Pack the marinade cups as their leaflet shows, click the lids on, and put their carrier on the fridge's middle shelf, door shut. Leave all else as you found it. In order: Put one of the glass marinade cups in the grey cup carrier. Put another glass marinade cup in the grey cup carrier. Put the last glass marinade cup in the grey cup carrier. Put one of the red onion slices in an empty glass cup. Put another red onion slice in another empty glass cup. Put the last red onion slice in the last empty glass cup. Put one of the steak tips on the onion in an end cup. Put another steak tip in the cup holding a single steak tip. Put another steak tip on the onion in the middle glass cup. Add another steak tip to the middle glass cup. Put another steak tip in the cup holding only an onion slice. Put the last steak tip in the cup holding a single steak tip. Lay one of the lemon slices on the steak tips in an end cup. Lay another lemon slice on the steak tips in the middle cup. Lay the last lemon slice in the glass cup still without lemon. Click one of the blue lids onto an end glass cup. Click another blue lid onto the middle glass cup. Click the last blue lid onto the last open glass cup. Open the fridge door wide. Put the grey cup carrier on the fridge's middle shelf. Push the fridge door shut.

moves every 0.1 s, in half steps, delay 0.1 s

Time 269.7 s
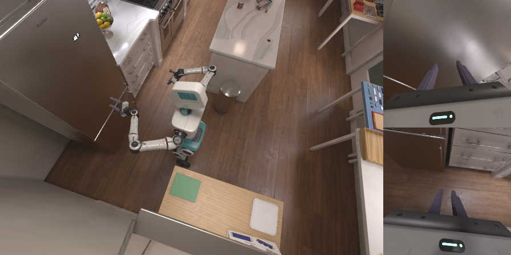C567 R466875535450585518534500594026e575811527 L350820435413511549522421557060e420799330

L514504493
hold
hold
hold
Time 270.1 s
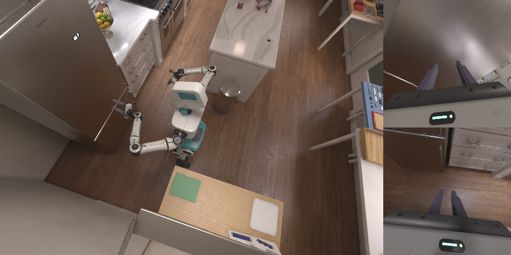C567 R466875535450585518534500594026e575811527 L355821432413511549522421557060e421800326

hold
hold
hold
hold
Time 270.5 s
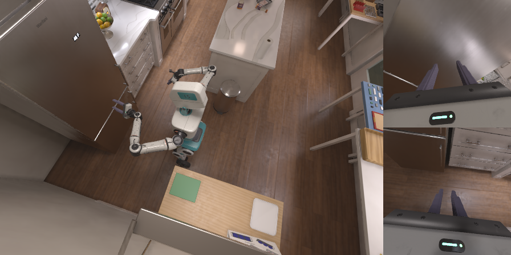C567 R466875535450585518534500594026e575811527 L355821432413511549522421557060e421800326

hold
hold
hold
hold
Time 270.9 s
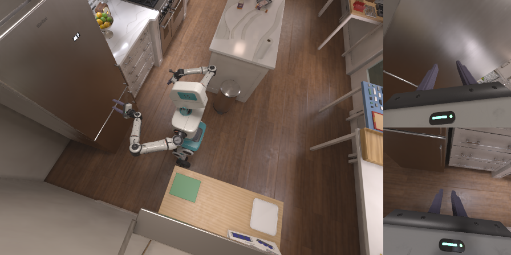C567 R466875535450585518534500594026e575811527 L355821432413511549522421557060e421800326

done
